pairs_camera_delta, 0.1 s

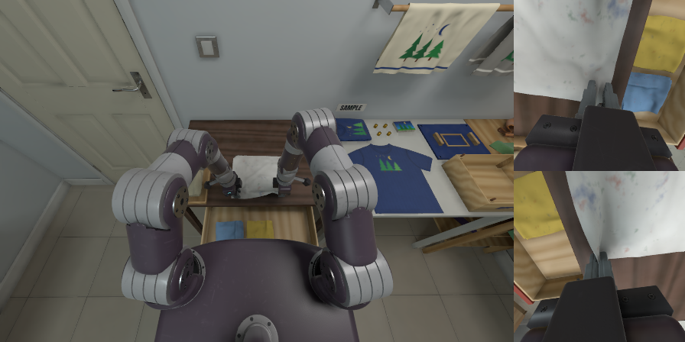R 112 101 919, 0 55 84, 1 -84 55, 5. L -91 104 927, 21 52 83, 0 85 -53, 16. Base. Head 0 57. Camera 1633, 0 -54 -84

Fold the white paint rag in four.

R: position x=+0 y=+0 z=+0 grip=-5 | L: position x=+0 y=+1 z=+2 rotation rx=+0.0 ry=+0.4 rz=-0.3 grip=-3 | base forward=+0 left=+0 turn_left=+0.0
